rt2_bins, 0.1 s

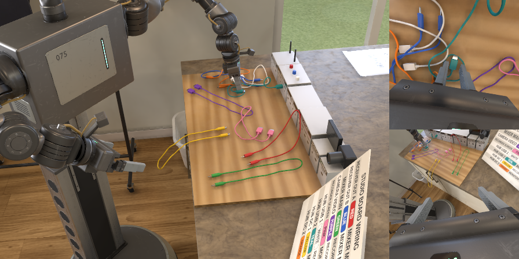R 432 -145 357, 4 75 -66, 100 -6 0, 110. L 206 681 51, 19 13 -97, 58 -82 0, 26. Base. Camera 1078 -603 1028, -52 59 -62, 77 63 -6

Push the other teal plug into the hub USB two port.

0 128 128 128 128 128 128 0 128 128 123 128 128 128 194 128 128 128
